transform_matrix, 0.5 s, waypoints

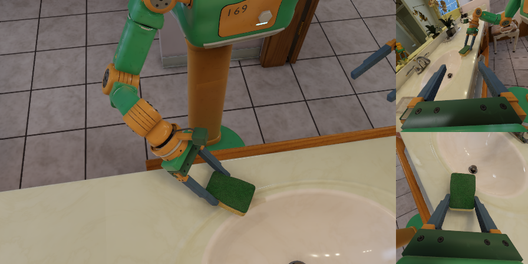R 407 -149 884, 46 53 -71, 75 -66 -1, 55. L 340 196 1028, 27 -92 -29, -94 -19 -27, 80. Camera 652 -283 1551, -49 17 -85, 29 96 2
right matrix: 0.472 0.755 0.456 0.407 0.537 -0.656 0.530 -0.149 0.699 -0.005 -0.715 0.884; gripper: 0.055
left matrix: -0.190 -0.944 0.270 0.340 -0.346 -0.193 -0.918 0.196 0.919 -0.268 -0.290 1.028; gripper: 0.080

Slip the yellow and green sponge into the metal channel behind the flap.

right matrix: 0.723 0.538 0.433 0.393 0.455 -0.843 0.287 -0.131 0.520 -0.010 -0.854 0.914; gripper: 0.054
left matrix: -0.192 -0.943 0.270 0.339 -0.347 -0.193 -0.918 0.197 0.918 -0.270 -0.290 1.028
